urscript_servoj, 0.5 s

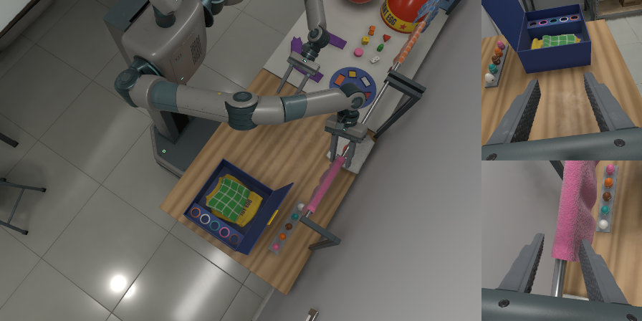R joints 110 -7 -114 44 -91 91 -37, 822 -38 425, 36 -42 -83, -92 1 -40, 48. L joints 73 66 -81 119 129 -44 -59, 504 147 306, 1 -87 -50, -100 0 0, 60. Torso joints 778. Base. Camera 709 -545 1586, -15 26 -95, 84 55 1
servoj([1.9189, -0.1247, -1.9887, 0.7713, -1.5868, 1.5836, -0.6540]) # right
rq_move(159) # right
servoj([1.2777, 1.1465, -1.4177, 2.0745, 2.2453, -0.7733, -1.0346]) # left
rq_move(135) # left
set_torso([0.778])
set_base([0.000, 0.000, 0.0000])

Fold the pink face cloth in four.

servoj([1.9182, -0.1221, -1.9898, 0.7772, -1.5899, 1.5784, -0.6488]) # right
rq_move(164) # right
set_base([0.000, 0.000, 0.0002])
